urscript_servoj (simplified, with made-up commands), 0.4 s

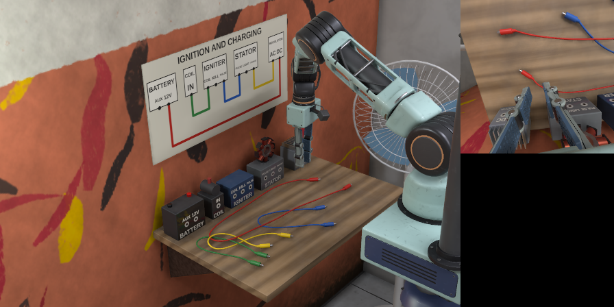R joints 3 61 -36 77 40 54 124, 573 -249 84, 0 0 -100, -12 99 0, 26. Torso joints 412. Base. Camera -481 1093 986, 63 -62 -46, -72 -70 -5
servoj([0.0558, 1.0694, -0.6336, 1.3503, 0.6976, 0.9445, 2.1671])
rq_move(207)
set_torso([0.412])
set_base([0.000, 0.000, 0.0000])

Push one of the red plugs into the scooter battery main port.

servoj([0.1457, 1.0437, -0.5344, 1.3678, 0.6056, 0.8931, 1.7203])
set_base([0.000, 0.000, -0.0001])
